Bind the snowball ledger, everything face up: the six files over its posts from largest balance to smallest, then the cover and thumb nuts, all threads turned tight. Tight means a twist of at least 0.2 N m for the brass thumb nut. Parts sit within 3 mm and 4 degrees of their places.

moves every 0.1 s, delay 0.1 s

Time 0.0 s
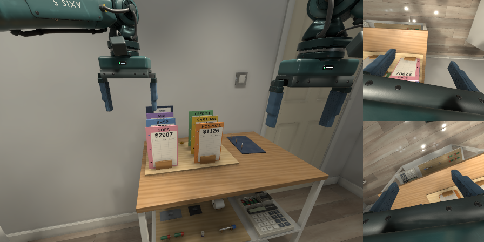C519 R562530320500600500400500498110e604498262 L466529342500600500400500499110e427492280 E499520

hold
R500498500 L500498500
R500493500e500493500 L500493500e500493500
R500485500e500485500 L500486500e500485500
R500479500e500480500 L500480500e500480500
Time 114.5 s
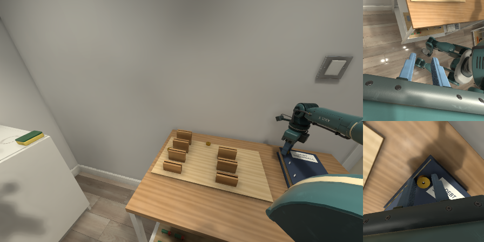C530 R622617375500600500576500565034e612549301 L411544286552582521571472435033e373521202 E472530

R500500500500442500500
R500500500500442500500
R500500500499442500500
R500501500499443500500
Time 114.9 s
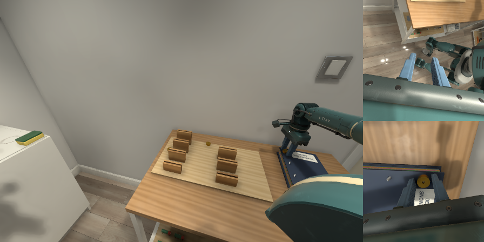C530 R622617375500600500497500600034e612549301 L411544286552582521571472435033e373521202 E472530

R500500500500453500500
R500499500500467500466
R500500500500482500500
hold
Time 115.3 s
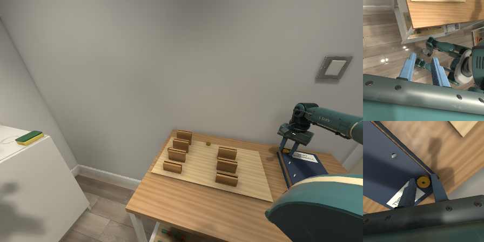C530 R622617375500600500439500579027e612549301 L411544286552582521571472435033e373521202 E472530

hold
R500501500500504500500
R500501500500524500500
R500501500500545500500
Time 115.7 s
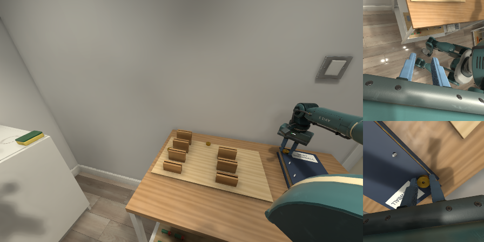C530 R622617375500600500443500582025e612549301 L411544286552582521571472435033e373521202 E472530

R500501500500554500500
R500501500501556500500
R500501500501556500500
R500501500501556500500
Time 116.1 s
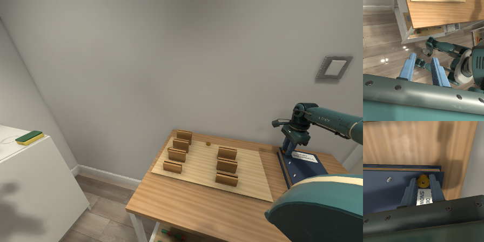C530 R622617375500600500522500598025e612549301 L411544286552582521571472435033e373521202 E472530

R500501500501556500500
R500501500501555500500
R500501500501555500500
R500501500501556499500
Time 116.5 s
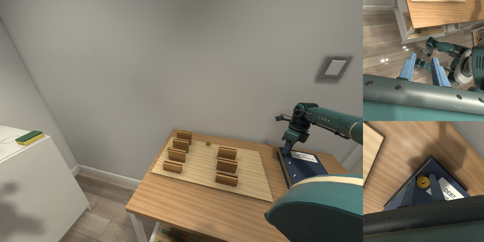C530 R622617375499600500588501548025e612549302 L411544286552582521571472435033e373521202 E472530

R500501500501556499500
R500501500500556499500
R500501500500556500500
R500501500500556500500
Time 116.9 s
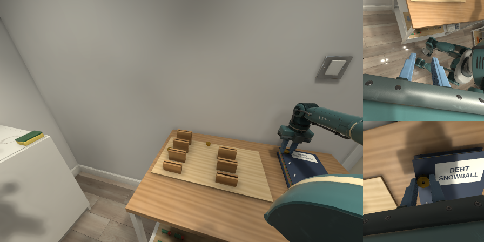C530 R622617375499600500593501465025e612549302 L411544286552582521571472435033e373521202 E472530

R500501500500555499500
R500501500501555499500
R500501500501556499500
R500501500500556500500
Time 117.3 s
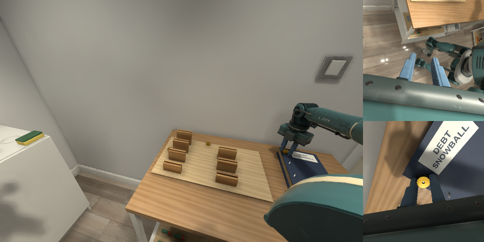C530 R622617375500600500535500406025e612549301 L411544286552582521571472435033e373521202 E472530

R500501500500556500500
R500501500501556500500
R500501500501556500500
R500501500501552500500
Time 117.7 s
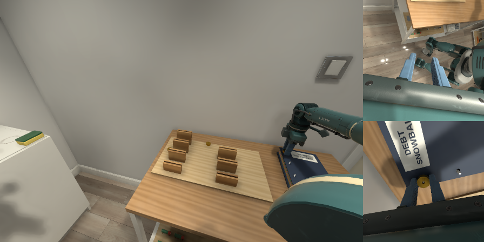C530 R622617375500600500452500412025e612549301 L411544286552582521571472435033e373521202 E472530

R500501500501532500500
R500501500500511500500
hold
hold
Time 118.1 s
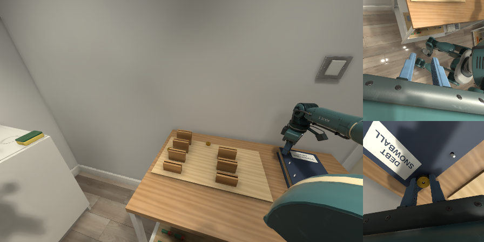C530 R622617375500600500422499438025e612550302 L411544286552582521571472435033e373521202 E472530

R500501500500499500510
R500501500500499500509
hold
hold
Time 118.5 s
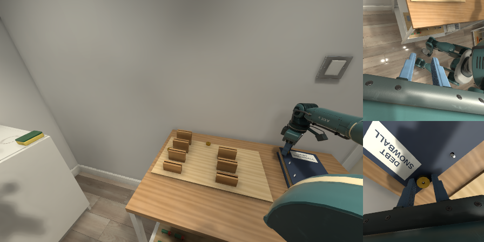C530 R622618375500600500422499438034e612550301 L411544286552583521571472435033e373521202 E472530

R501500500500496500500
R501500500500475500500
R500500500500453500500
R500499500500444500500
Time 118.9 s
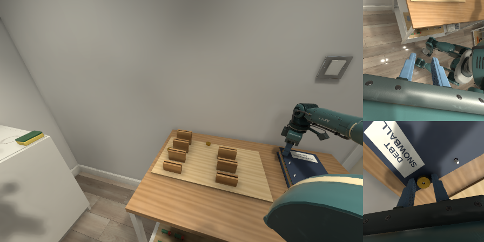C530 R622618375500600500441500419034e612550302 L411544286552582521571472435033e373521202 E472530

R500499500500442500500
R500500500499442500500
R500500500499442500500
R500500500500441500500
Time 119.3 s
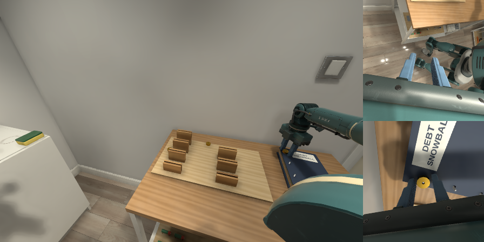C530 R622618375500600499525500403034e612549301 L411544286552582521571472435033e373521202 E472530

R500500500500441500500
R500500500499442500500
R500501500499442500500
R500500500500442500500
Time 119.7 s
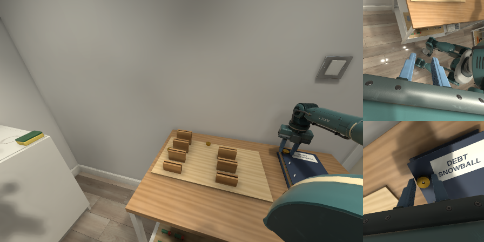C530 R622618375500600499592500460034e612549301 L411544286552582521571472435033e373521202 E472530

R500499500500442501500
R500500500499442501500
R500501501499442500500
R500500500500441500500
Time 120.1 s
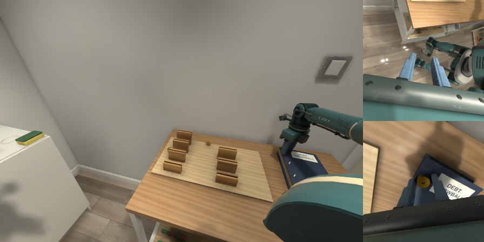C530 R622618375499600499589501546034e612550301 L411544286552582521571472435033e373521202 E472530

R500500500500441500500
R500500500500442500500
R500500500499442500500
R500500500499442500500
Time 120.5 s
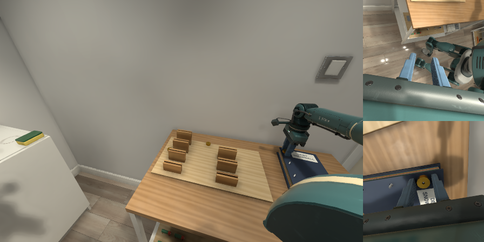C530 R622618375500600500519500598034e612549301 L411544286552582521571472435033e373521202 E472530

R500500500499444500500
R500500500500454500500
R500500500500466501466
R500500500499482500500
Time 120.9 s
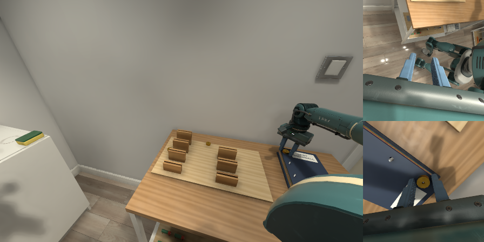C530 R622618375500600500446500584033e612549301 L411544286552582521571472435033e373521202 E472530

R500500500500494500500
hold
R500500500500504500500
R500500500500525500500
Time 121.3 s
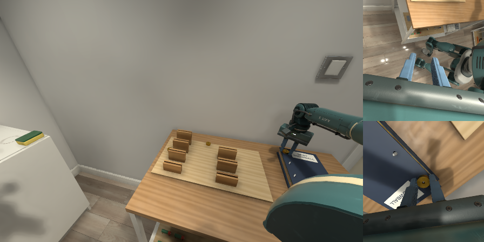C530 R622617375500600500438500578025e612549301 L411544286552582521571472435033e373521202 E472530

R500500500500546500500
R500500500500554500500
R500500500501555500500
R500501500501556500500
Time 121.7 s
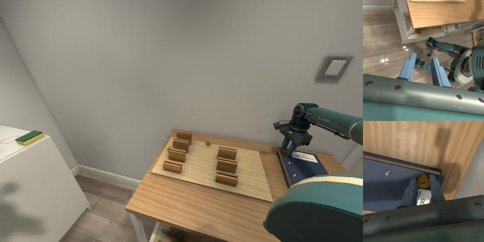C530 R622618375499600500500500600025e612550302 L411544286552582521571472435033e373521202 E472530

R500501500501556500500
R500501500501555499500
R500501500501555499500
R500501500501556500500
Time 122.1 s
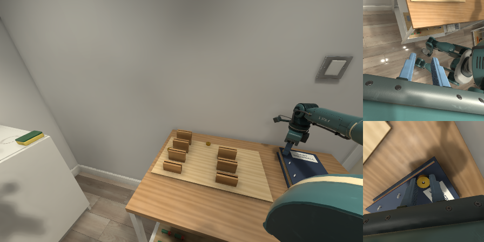C530 R622618375500600500576501565025e612550301 L411544286552582521571472435033e373521202 E472530

R500501501501556500500
R500501501500556499500
R500501501500556499500
R500501500501555499500
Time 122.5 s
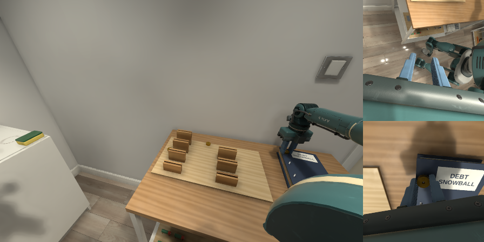C530 R622618375499600499599501485025e612550302 L411544286552582521571472435033e373521203 E472530

R500501500501555499500
R501501500500556500500
R501501501500556500500
R501501500500556499500
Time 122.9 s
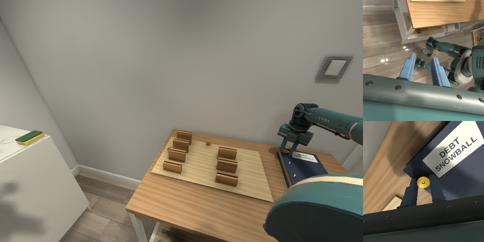C530 R622618375499600500554500416025e612550301 L411544286552582521571472435033e373521202 E472530

R501501500501556499500
R501501500501556499500
R501501500500556500500
R501501500501556500500
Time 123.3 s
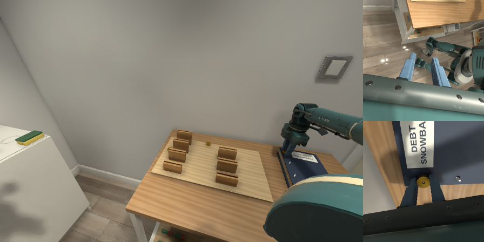C530 R622618375500600500472500404025e612550301 L411544286552582521571472435033e373521202 E472530

R501501500501552500500
R501501500500532500500
R500501500500511500500
hold
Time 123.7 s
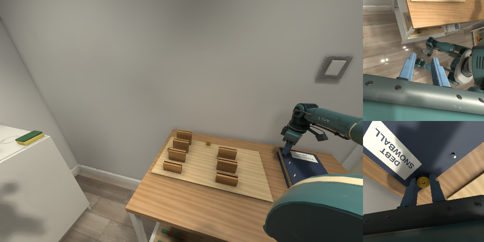C530 R622618375499600500422499437025e612550302 L411544286552582521571472435033e373521203 E472530

hold
R501501500500500500510
hold
R500500500
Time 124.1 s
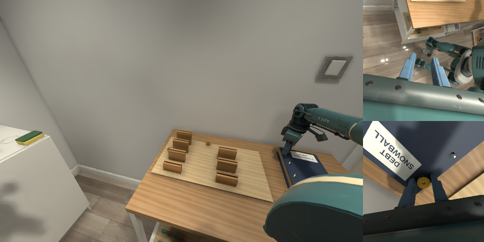C530 R623618375499600500421499438034e612550302 L411544286552582521571472435033e373521202 E472530

hold
R500499500500495500500
R500500500500475500500
R500500500500453500500
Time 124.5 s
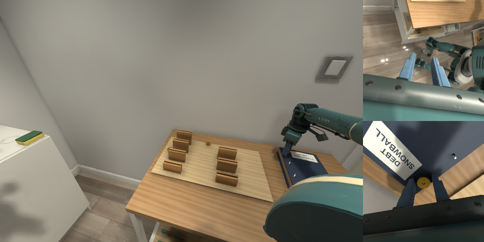C530 R622618375499600500427499432035e612550301 L411544286552582521571472435033e373521202 E472530

R500500500500444500500
R500500500499442500500
R500500500499441500500
R500500500500441500500
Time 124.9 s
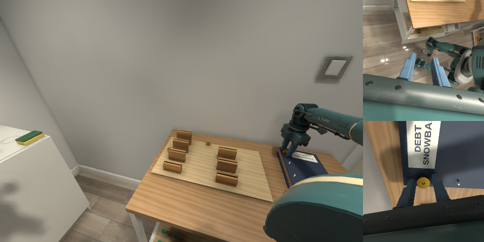C530 R622618375500600499503499400035e612550301 L411544286552582521571472435033e373521202 E472530

R500500500500442500500
R500500500500442500500
R500500500499442500500
R500499500499442500500
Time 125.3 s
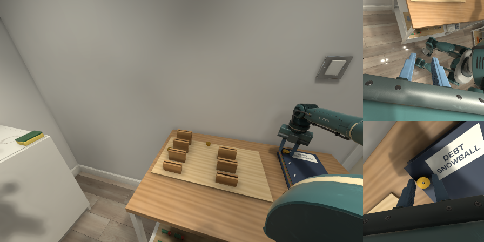C530 R622618375500600500580500440035e612549301 L411544286552583521571472435033e373521202 E472530

R499500501500442501500
R500500500500442500500
R501500500500441500500
R500500500499441500500
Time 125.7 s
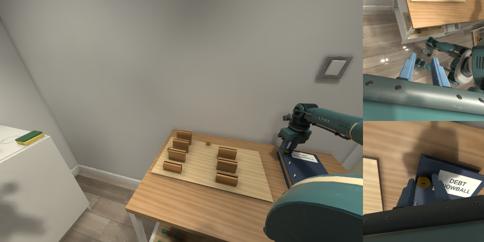C530 R622618375500600500597500525035e612549301 L411544286552583521571472435033e373521202 E472530

R499500500499442500500
R500500500500442500500
R501500500500442500500
R500500500499442500500
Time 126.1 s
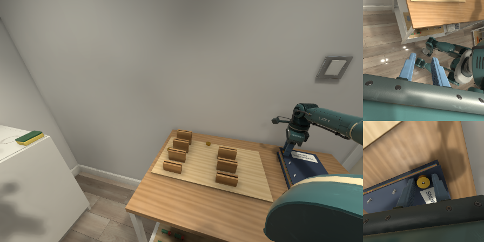C530 R622618375500600500541500591035e612549301 L411544286552582521571472435033e373521202 E472530

R500500500499442500500
R500500500499444501500
R500499500499454500500
R500500500500466500465
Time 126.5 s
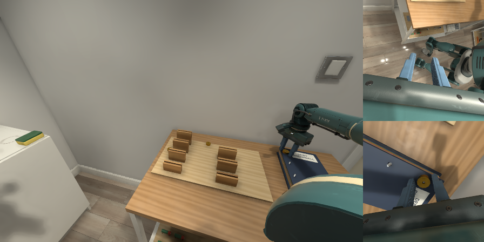C530 R622618375499600499458500591035e612550302 L411544286552582521571472435033e373521202 E472530

R500500500500481500500
hold
hold
R500500500500504500500
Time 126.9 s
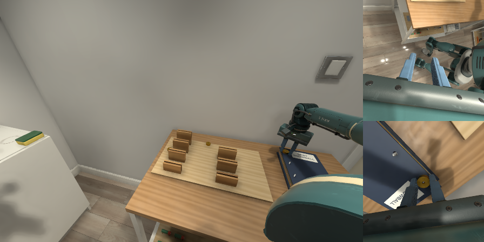C530 R622618375500600500437500578025e612550301 L411544286552583521571472435033e373521202 E472530

R500500500500524500500
R500500500500546500500
R500500500501554500500
R500500500501555500500
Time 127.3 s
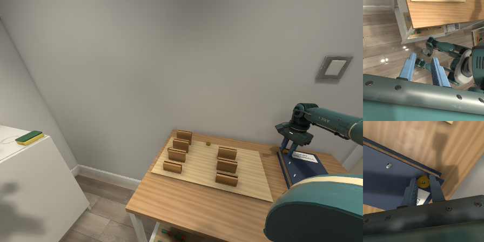C530 R622618375500600499479500598025e612550302 L411544286552583521571472435033e373521202 E472530

R500500500501556500500
R500500500501556500500
R500500500501556500500
R500500501501556499500
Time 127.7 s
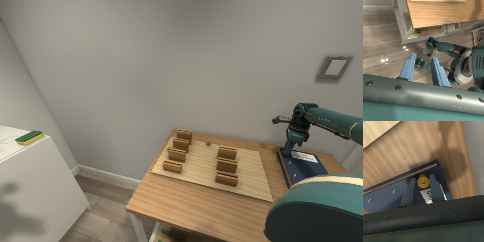C530 R622618375499600499560501580025e612550301 L411544286552583521571472435033e373521202 E472530

R500500501501556499500
R500500501501555499500
R500500501501555499500
R500500501501556499500
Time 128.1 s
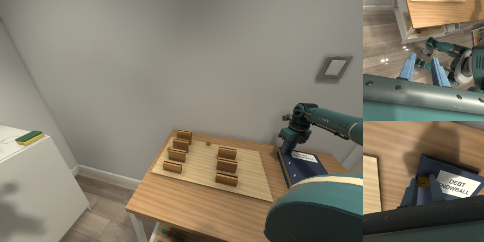C530 R622618375499600499600501507025e612550302 L411544286552583521571472435033e373521202 E472530

R500500501501556499500
R500500501501556499500
R500500500501556499500
R500500500500555499500
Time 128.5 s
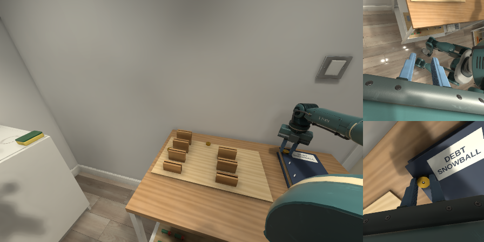C530 R622618375499600500570500429025e612550302 L411544286552582521571472435033e373521202 E472530

R500500500500555500500
R500500500500556500500
R500500500500556500500
R500500500501556499500
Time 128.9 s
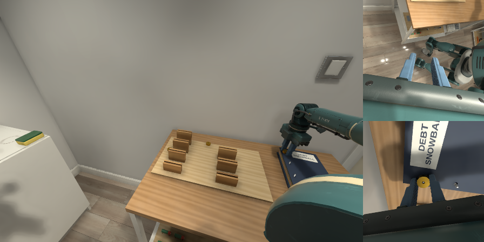C530 R622618375499600500493500400025e612550301 L411544286552583521571472435033e373521202 E472530

R500501500501556499500
R500501500501552500500
R500500500500533500500
hold
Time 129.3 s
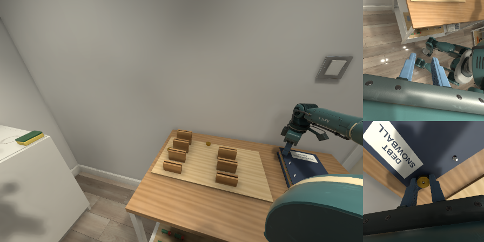C530 R622618375500600500424500435025e612550301 L411544286552582521571472435033e373521202 E472530

hold
hold
R500500500500500500510
hold
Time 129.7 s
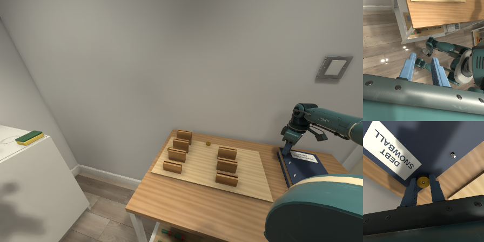C530 R622618375500600500422500438025e612550301 L411544286552582521571472435033e373521202 E472530

hold
hold
R500500500500487500500
R500500500500463500500
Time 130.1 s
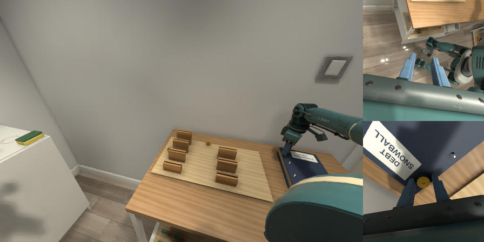C530 R622618375500600500424500436035e612550302 L411544286552582521571472435033e373521202 E472530

R501500500500447500500
R500500500499442501500
R500500500499442500500
R500500500500442500500
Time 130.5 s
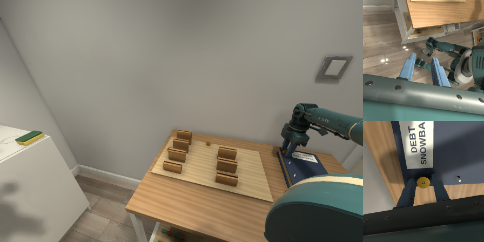C530 R622618375499600499492499400035e612550302 L411544286552582521571472435033e373521202 E472530

R500500500500441500500
R500500500500441500500
R500500500499442500500
R500500500499442500500
